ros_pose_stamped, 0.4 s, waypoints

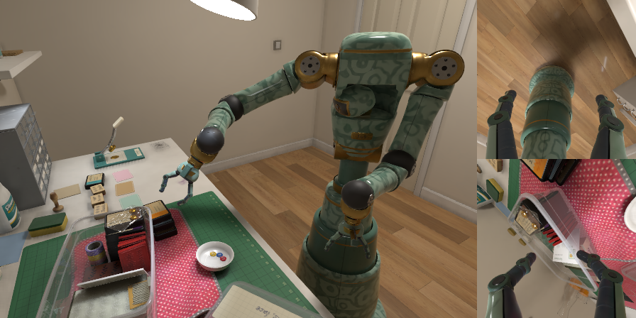R 431 -466 195, 40 -52 -76, 6 84 -54, 44, tips 0 -28 96, 0 27 97. L 357 -28 47, 0 0 -100, 0 -100 0, 83, tips 0 50 96, 0 -49 97. Camera 952 -119 578, -86 -27 -43, -29 96 -3
right_pose: {position: {x: 0.4312, y: -0.4664, z: 0.1947}, orientation: {x: -0.032, y: 0.936, z: -0.283, w: 0.206}}
right_gripper: {position: 0.0442}
right_thumb: {thumb_x: 0.0000, thumb_y: -0.0279, thumb_z: 0.0965}
right_index: {index_x: 0.0000, index_y: 0.0272, index_z: 0.0966}
left_pose: {position: {x: 0.3566, y: -0.0284, z: 0.0471}, orientation: {x: -1.000, y: 0.000, z: 0.001, w: 0.001}}
left_gripper: {position: 0.0832}
left_thumb: {thumb_x: 0.0000, thumb_y: 0.0497, thumb_z: 0.0964}
left_index: {index_x: 0.0000, index_y: -0.0493, index_z: 0.0967}

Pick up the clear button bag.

right_pose: {position: {x: 0.4318, y: -0.4666, z: 0.1942}, orientation: {x: -0.032, y: 0.936, z: -0.283, w: 0.206}}
right_gripper: {position: 0.0446}
right_thumb: {thumb_x: 0.0000, thumb_y: -0.0281, thumb_z: 0.0965}
right_index: {index_x: 0.0000, index_y: 0.0275, index_z: 0.0966}
left_pose: {position: {x: 0.3564, y: -0.0281, z: 0.0193}, orientation: {x: -1.000, y: 0.000, z: 0.001, w: 0.001}}
